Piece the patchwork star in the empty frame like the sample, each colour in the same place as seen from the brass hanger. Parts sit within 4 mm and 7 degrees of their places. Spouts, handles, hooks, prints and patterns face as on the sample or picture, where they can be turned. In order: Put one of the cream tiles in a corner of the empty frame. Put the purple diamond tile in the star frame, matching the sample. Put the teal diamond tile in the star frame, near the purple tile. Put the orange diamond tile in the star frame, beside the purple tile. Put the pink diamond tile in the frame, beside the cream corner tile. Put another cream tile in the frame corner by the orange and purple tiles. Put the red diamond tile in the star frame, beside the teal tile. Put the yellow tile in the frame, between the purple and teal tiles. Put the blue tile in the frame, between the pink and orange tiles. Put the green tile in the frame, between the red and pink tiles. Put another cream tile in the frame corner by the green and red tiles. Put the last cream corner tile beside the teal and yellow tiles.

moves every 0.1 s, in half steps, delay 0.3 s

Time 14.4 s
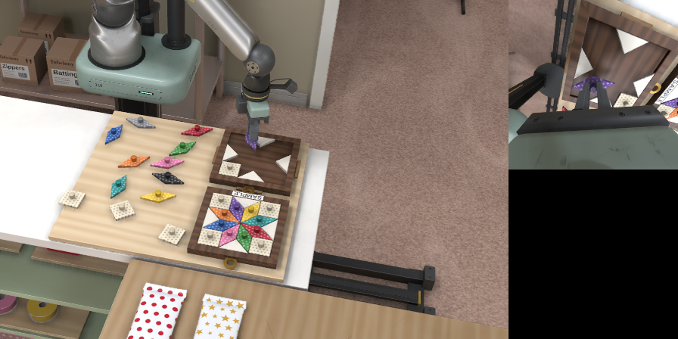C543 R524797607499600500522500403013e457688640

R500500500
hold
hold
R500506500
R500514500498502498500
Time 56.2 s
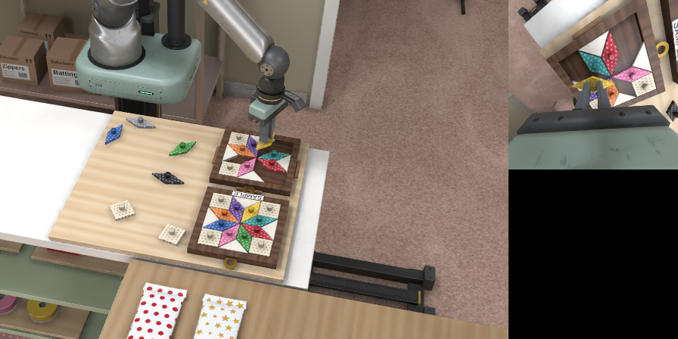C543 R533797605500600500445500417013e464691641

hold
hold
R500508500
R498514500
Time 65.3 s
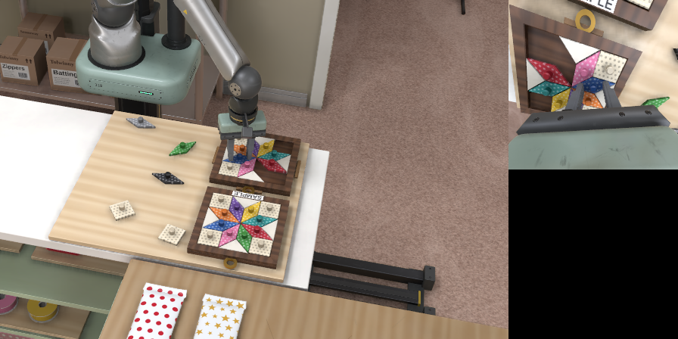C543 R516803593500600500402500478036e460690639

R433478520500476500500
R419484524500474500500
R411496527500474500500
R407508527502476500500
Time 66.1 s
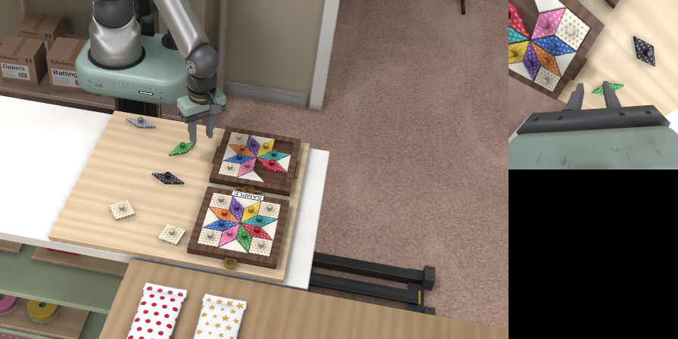C543 R489796601501600500415501447036e442677648

R486512503500490500500
R496504502
hold
hold
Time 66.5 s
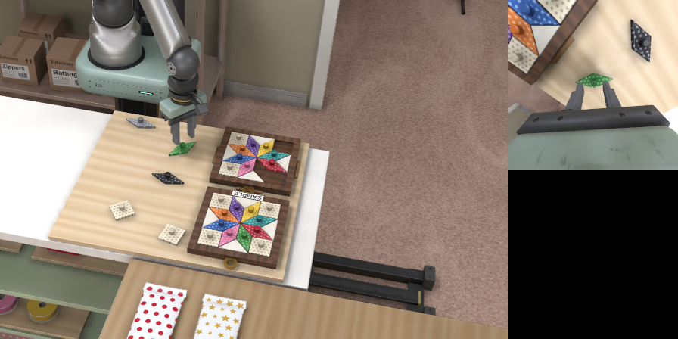C543 R480800604500600500424500435036e437676650

R500514500
R500526498
R500526498
R500520500
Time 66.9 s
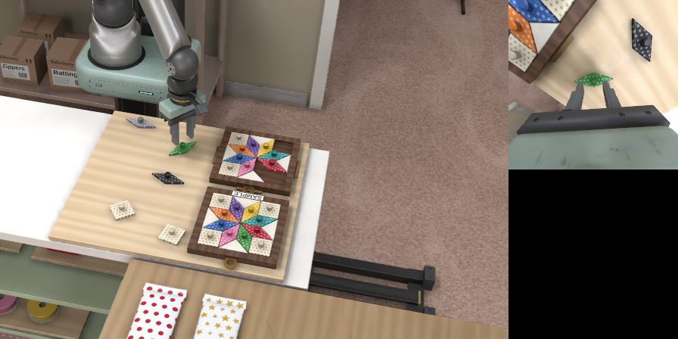C543 R480800604500600500424500435036e437676650

R500512502
hold
hold
R500500500500500500464
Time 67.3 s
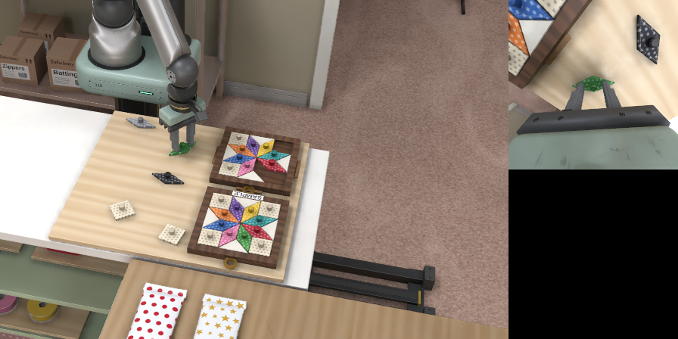C543 R480806604500600500424500435036e439678646

hold
hold
hold
hold
hold
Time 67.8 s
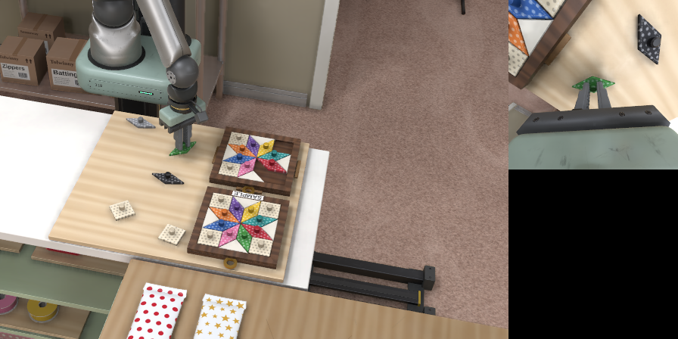C543 R480806604500600500424500435013e439678646

R502480500500494500500
R506462498500486500500
R518456493500476500500
R533456486500468500500
R553460479500464500500
R567468472500462500500
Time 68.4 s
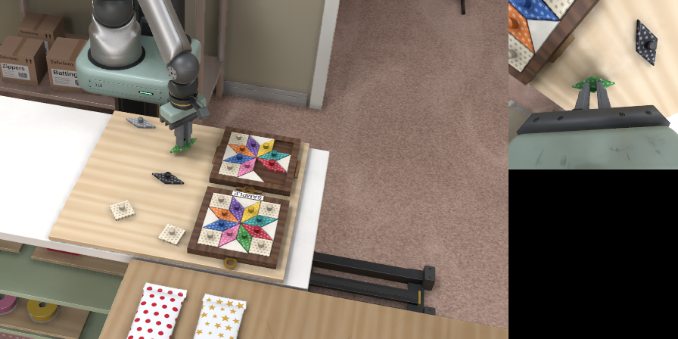C543 R480802604500600500428500431013e438677648

R579484470500462500500
R582494468500462500500
R584500468500462500500
R586502467500464500500
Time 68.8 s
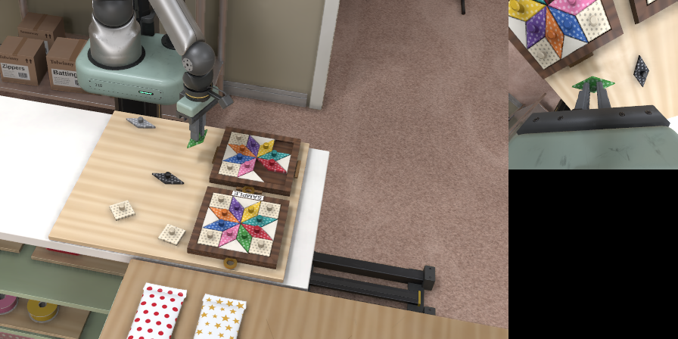C543 R491793600500600500449500414013e439678647

R586502467500464498500e538550452
R582502468500462498500e538552456
R571508470498462500500e538550464
R559516479498462500500e534546470
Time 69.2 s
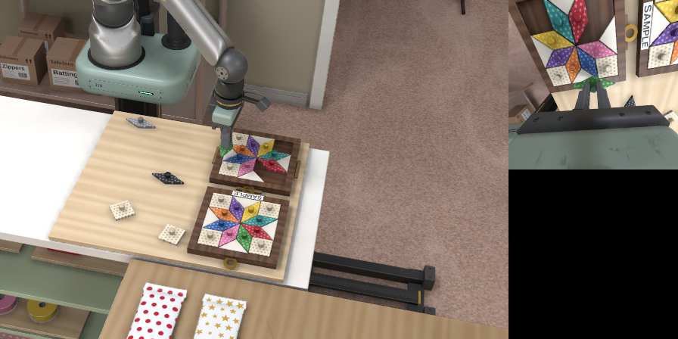C543 R510792593499600501476501403013e447687637

R541522484500464498500
R525526489500470498500
R512526495500480500500
R504522500500492500500
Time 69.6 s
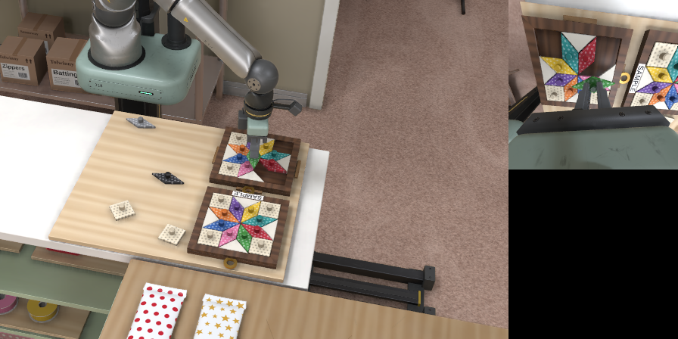C543 R526794586499600500506500400013e456698628

R500512500
hold
hold
hold
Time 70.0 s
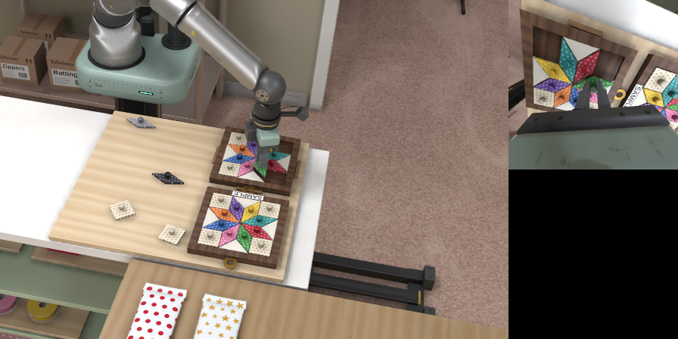C543 R530800585500600501521501402013e458703625

R500506500
R500512500498498500500
R500516500
R500514500500500500523
hold
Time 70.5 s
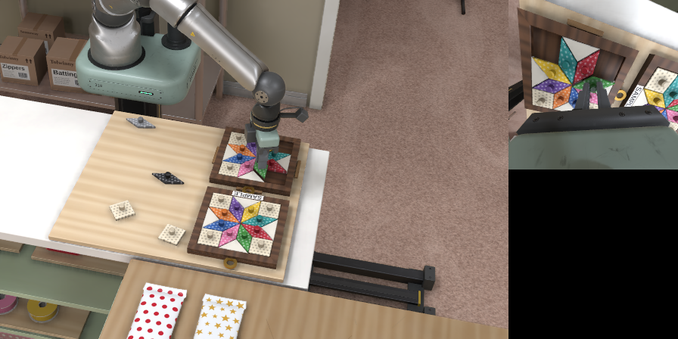C543 R530801585500600501521500402013e458703624

hold
hold
hold
hold
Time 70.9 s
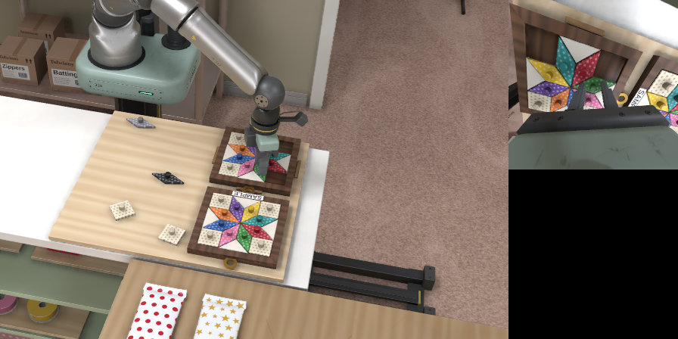C543 R530803585500600500522500402036e459704624

R498484498500498500500
R492468496500496500500
R473464489500494500500
R455470480500492500500
R432478468500494500500
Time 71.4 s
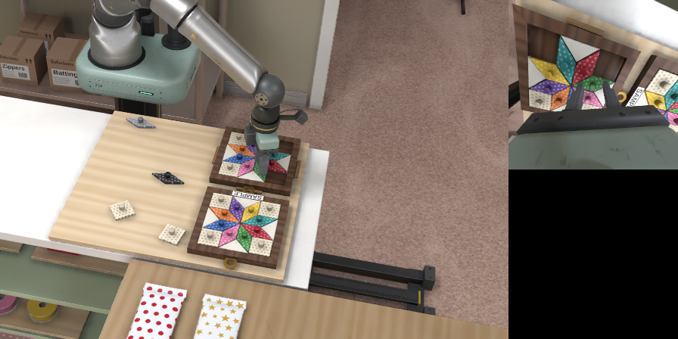C543 R529801584500600500523500403036e458704624

R418486462500494500500
R410492457500492500500
R406498457502492500500
R403500455502492500500
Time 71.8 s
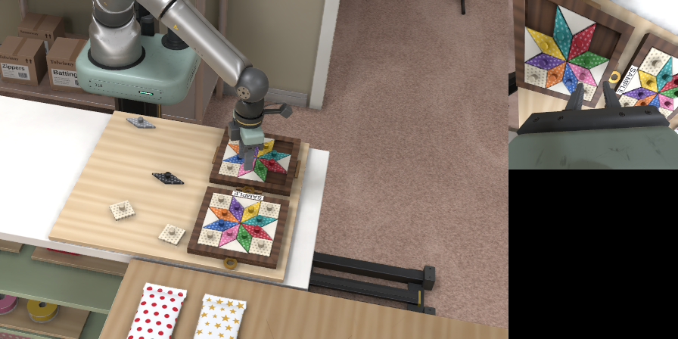C543 R517795579500600500528500404036e451699625

R401500455500492502500
R401500455500494502500
R401500455500494500500
R401500455500492500500
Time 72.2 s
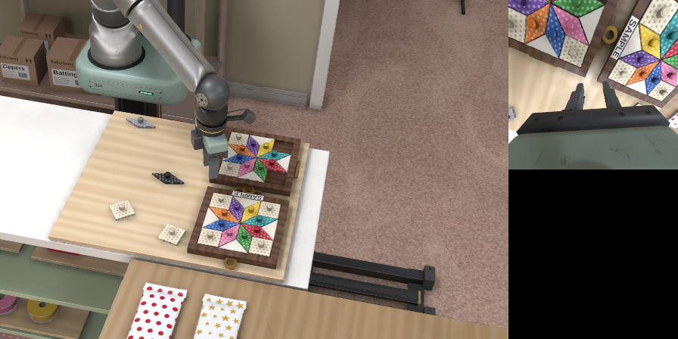C543 R496794569500600500534500406036e437696624

R403500455500492500500
R403506455500492500500
R405512455500494500500
R416516460498494500500
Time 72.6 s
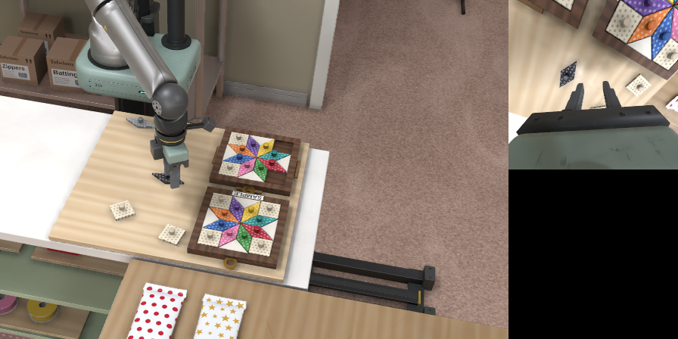C543 R474794559500600500539500408036e425696623

R430520468498492502500
R451520477500492502500
R471518485e479518489
R488512495500498500500
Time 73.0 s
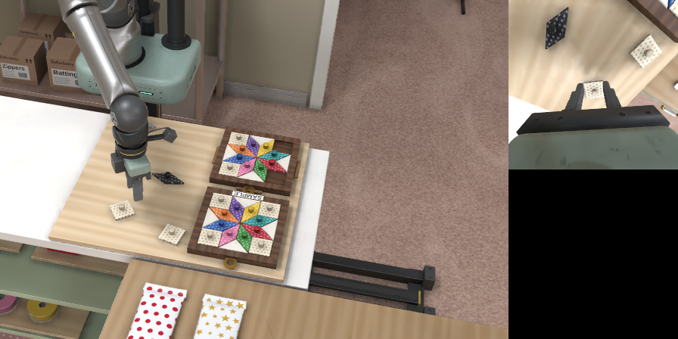C543 R455797550500600500544500410036e415699621

hold
hold
hold
R500512500
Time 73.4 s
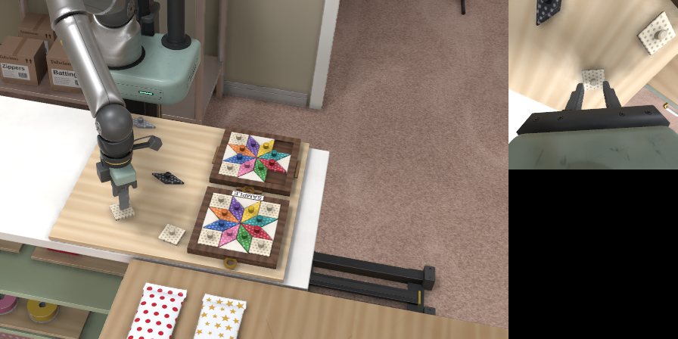C543 R449800547500600500547500412036e410703619

R500526500
R500528498
R500520500
R500510500498500500500
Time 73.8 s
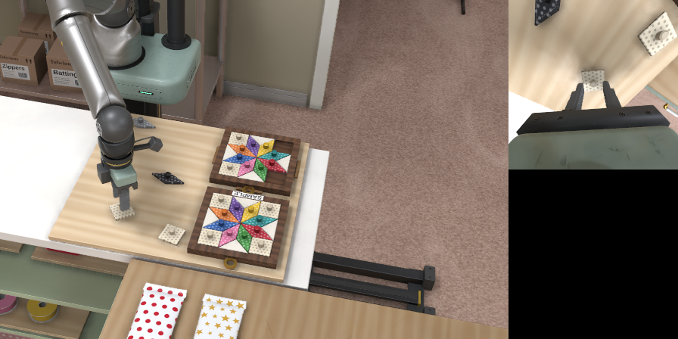C543 R449802547500600500547500412036e410703619

hold
hold
R500500500500500500464
hold
